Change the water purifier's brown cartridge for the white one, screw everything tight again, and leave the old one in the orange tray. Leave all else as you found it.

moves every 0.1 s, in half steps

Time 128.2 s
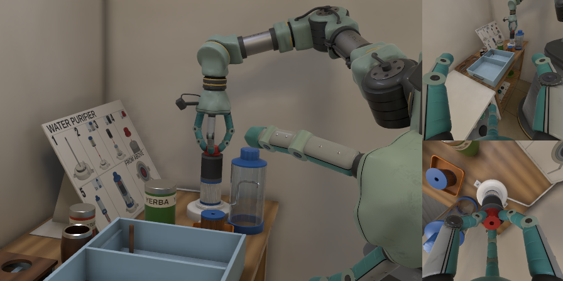C513 R503579572500600501520499598026t500480646i518510647m481510647e571501561 L527536358463528589583467545142t500582647i571459647m429459647e603564304

R503498497498640501500e500510503
R503498497498640501500
R503498497498640501500e501516504
R503498497498640501500
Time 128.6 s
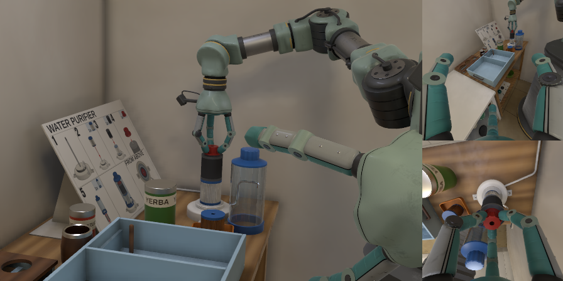C513 R504579572500600500583499555026t500481646i518511647m481510647e571502561 L527536359463528589583467545142t500582647i571459647m429459647e603564304

R500498497500640503500
R500498497501640502500e501516504
R500498497501640502500
R500498497501640502500
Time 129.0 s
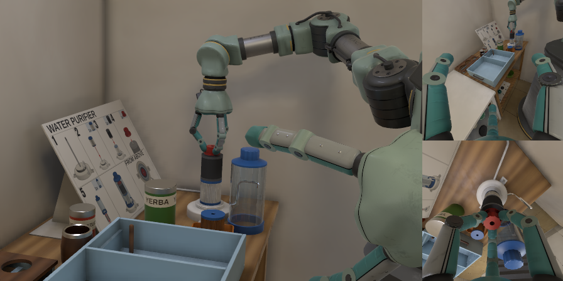C513 R504579572501600500598499480026t500481646i518511647m481511647e572504562 L527536358463528589583467545142t500582647i571459647m429459647e603564304

R500498497500640503500
R500498497501640502500e503514503
R499498498501640502500
R499498498501640502500
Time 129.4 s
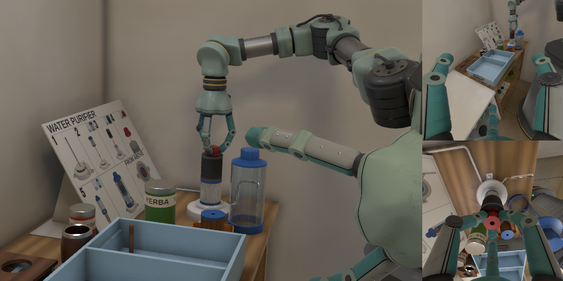C513 R504579572501600500555499417026t500481646i518510647m481511647e572506563 L527536358463528589583467545142t500582647i571459647m429459647e603564304

R500498500501640502500e501518504
R500498500501640502500
R500498500503640500500
R500498500503640500500
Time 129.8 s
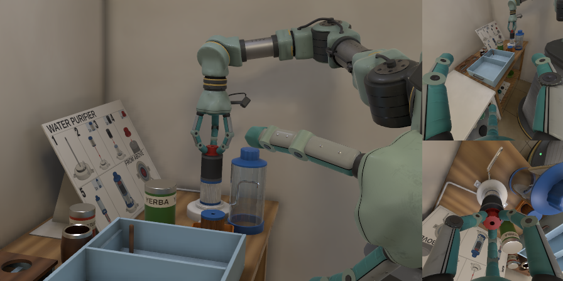C513 R504579571501600499480499402026t500481646i518510647m481511646e573509563 L527536358463528589583467545142t500582647i571459647m429459647e603564304

R500498500503640500500e498520504
R500498500503640500500
R501498502500640500500
R501498502500640500500
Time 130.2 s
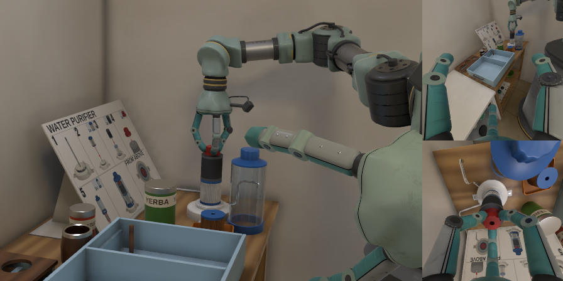C513 R504579571500600499417500444026t500481646i518510647m481511646e573511564 L527536358463528589583467545142t500582647i571459647m429459647e603564304

R501498502502640499500e497520503
R501498502502642499500
R501498502502634499500t500523487
R501498502500598500500t500516491i478487485m523488486
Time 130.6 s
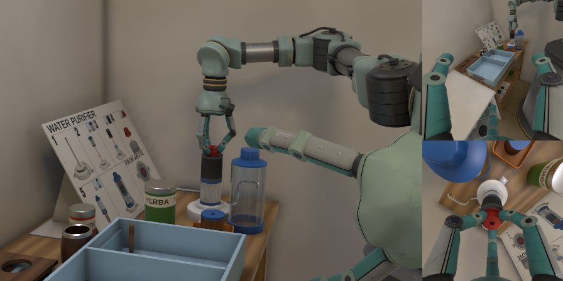C513 R503579571500600500402500518026t500480646i518510647m481510647e574514564 L527536358463528589583467545142t500582647i571459647m429459647e603564304

R503498500500556500500t500503497i493496495m508496495
Rt500493501i505503500m496503500
Rt500492501i506504500m494504500
Rt500492501i507505501m493504501
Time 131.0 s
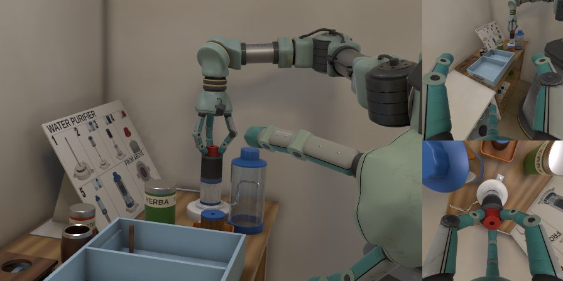C513 R503579571500600500406500534036t500474646i522512646m478513646e574515564 L527536359463528589583467545142t500582647i571459647m429459647e603564304

Rt500496501i504503501m496502501
Rt500499500i501501500m499501500
Rt500501500
R503496500500476500500m501500500e493506501
R503496500500434500500
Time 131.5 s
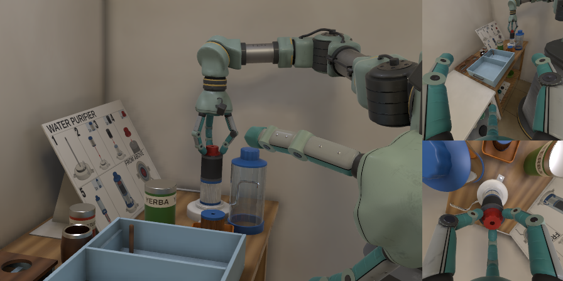C513 R503579571500600500404500528041t500472647i524514646m476514646e574515564 L527536358463528589583467545142t500582647i571459647m429459647e603564304

R503496500500394500500
R503498500500370500500
R503496500500362500500
R502496499500360500500e492484496
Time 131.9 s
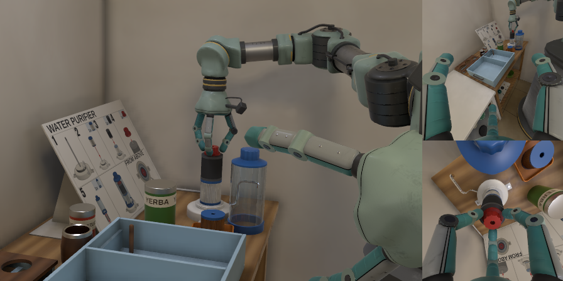C513 R503579572500600500408500460040t500472647i524514646m476514647e573512564 L527536358463528589583467545142t500582647i571459647m429459647e603564304

R503496497500360500500
R503498497500360500500
R504498499500360500500
R503498500500360500500e493482495
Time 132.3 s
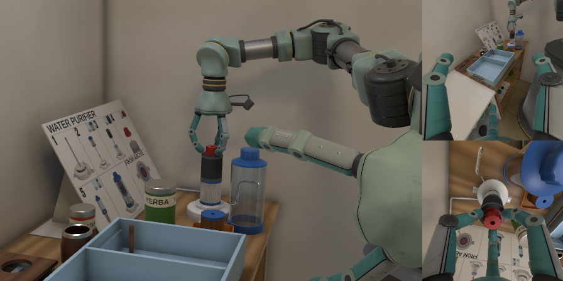C513 R504579571501600500464500407040t500472647i524514646m476514647e573509563 L527536358463528589583467545142t500582647i571459647m429459647e603564304

R503496500500360500500
R502496499500358500500e495490497
R503496500500358500500
R503496497500358500500
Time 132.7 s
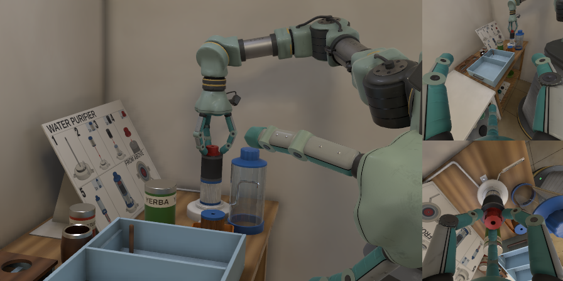C513 R503579571501600500541500409040t500472647i524514646m476514647e572507563 L527536358463528589583467545142t500582647i571459647m429459647e603564304

R504496499500360500500e497490497
R504496499500360500500
R503496500498360501500
R503498500498360501500
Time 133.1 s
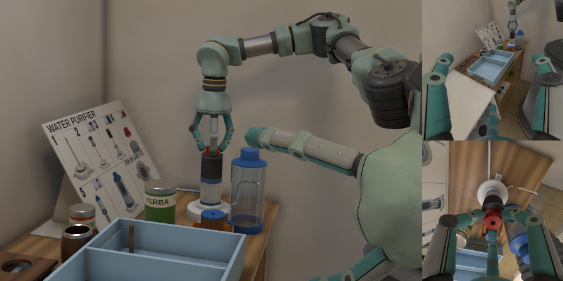C513 R503579571500600500593500464040t500472647i524514646m476514647e572505562 L527536358463528589583467545142t500582647i571459647m429459647e603564304

R503498500500360500500e496492498
R503498500500358500500
R504496499500358500500
R504496499500358500500e496494498
